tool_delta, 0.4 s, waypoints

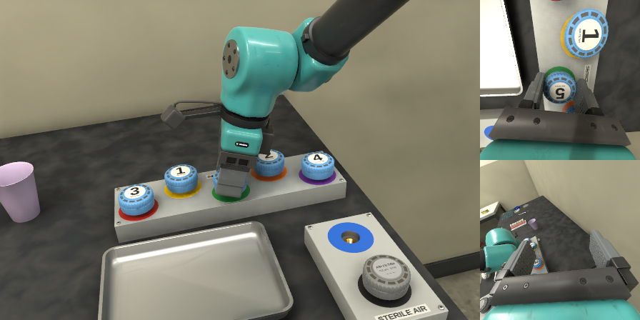R 181 136 786, -98 15 15, 16 8 98, 94. L -40 383 569, -26 96 0, -3 0 100, 51. Camera 442, -3 53 85, 100 6 0

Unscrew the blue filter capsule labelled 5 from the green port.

R500500500 L500499500526499405491
